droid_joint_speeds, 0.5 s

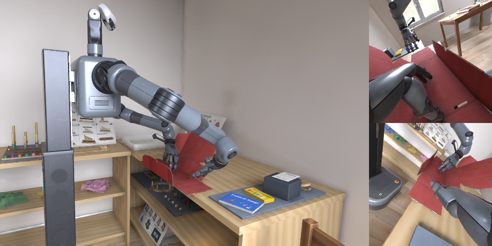R joints 21 72 -47 94 109 -55 -80, 453 -328 794, 0 -3 -100, 7 100 -3, 29, tips 59 103 74, 33 144 95, 6 153 101, -22 144 97. L joints 34 40 -58 92 89 -58 -47, 445 47 780, -23 -4 -97, -2 100 -3, 81, tips 17 3 123, 28 -95 125, 6 -94 124, -13 -40 67. Torso joints 716. Base. Camera -182 -1169 1216, 51 85 -13, 86 -51 3

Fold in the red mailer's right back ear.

[0.15, -0.17, 0.00, -0.25, -0.03, -0.13, -0.03, 0.70, 0.000, 0.000, 0.000, 0.000, 0.000, 0.000, 0.000, 0.000, 0.000, 0.000, 0.000, 0.000, 0.00, 0.00, 0.00, 0.00, 0.00, 0.00, 0.00, 0.16, 0.000, -0.002, 0.001, 0.000, 0.000, 0.000, 0.000, -0.005, 0.002, 0.000, 0.000, 0.000, 0.000, 0.000, 0.000, 0.000]
